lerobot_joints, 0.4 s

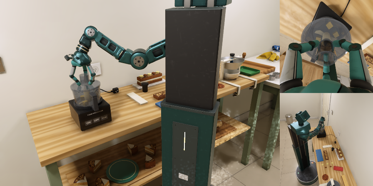R joints -113 59 68 25 -94 150, -191 526 225, 0 -1 -100, 89 -46 0, 44, tips 0 -31 151, 25 14 151, -27 15 151. Torso joints 715. Base. Camera -975 -237 619, 79 45 -41, 47 -88 -5
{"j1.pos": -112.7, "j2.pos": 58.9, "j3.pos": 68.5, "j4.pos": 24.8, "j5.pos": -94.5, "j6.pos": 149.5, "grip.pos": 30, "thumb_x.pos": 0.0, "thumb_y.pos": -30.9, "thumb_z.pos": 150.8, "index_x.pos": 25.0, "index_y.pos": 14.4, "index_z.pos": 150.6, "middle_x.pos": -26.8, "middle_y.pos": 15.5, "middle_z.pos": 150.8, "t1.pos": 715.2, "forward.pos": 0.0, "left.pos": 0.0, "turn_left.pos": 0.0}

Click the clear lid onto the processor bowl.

{"j1.pos": -112.8, "j2.pos": 62.0, "j3.pos": 68.8, "j4.pos": 24.8, "j5.pos": -98.0, "j6.pos": 151.1, "grip.pos": 39, "thumb_x.pos": 0.0, "thumb_y.pos": -39.0, "thumb_z.pos": 151.9, "index_x.pos": 33.2, "index_y.pos": 19.1, "index_z.pos": 151.7, "middle_x.pos": -33.6, "middle_y.pos": 19.2, "middle_z.pos": 152.1, "t1.pos": 715.4, "forward.pos": 0.0, "left.pos": 0.0, "turn_left.pos": 0.0}
